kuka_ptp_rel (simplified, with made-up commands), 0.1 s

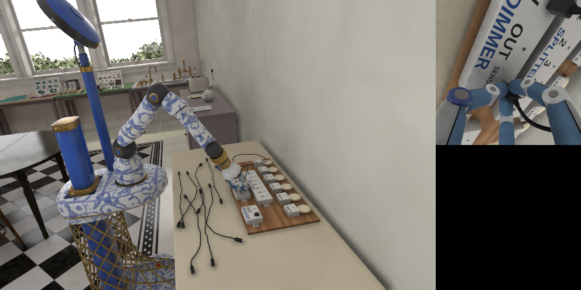R joints 26 37 2 109 61 13 -81, 590 -173 62, 50 2 -86, 86 -1 50, 6, tips 0 -10 145, 11 3 145, -12 4 145. Torso joints 567. Base. Camera 347 -1290 750, 12 92 -38, 98 -16 -9

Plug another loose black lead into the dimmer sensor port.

GRIP(0.0)
